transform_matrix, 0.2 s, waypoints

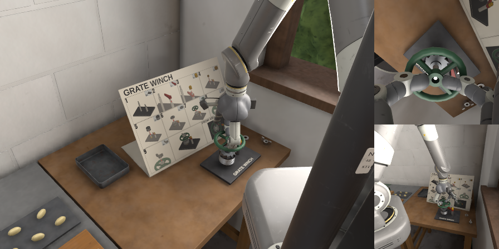R 456 137 120, -1 -1 -100, 100 -2 -1, 18, tips 0 -23 158, 30 108 170, 0 18 160, -30 95 176. Base. Camera -267 336 726, 80 -7 -60, -7 -100 2
matrix: 0.025 1.000 -0.011 0.456 1.000 -0.025 -0.008 0.137 -0.009 -0.011 -1.000 0.120; gripper: 0.018; thumb: 0.000 -0.023 0.158; index: 0.030 0.108 0.170; middle: 0.000 0.018 0.160; ring: -0.030 0.095 0.176
base: 0.000 0.000 0.000

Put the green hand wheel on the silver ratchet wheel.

matrix: 0.025 1.000 -0.009 0.456 1.000 -0.025 -0.008 0.137 -0.008 -0.009 -1.000 0.105; gripper: 0.004; thumb: 0.000 -0.010 0.150; middle: 0.000 -0.004 0.147; ring: -0.030 0.094 0.177
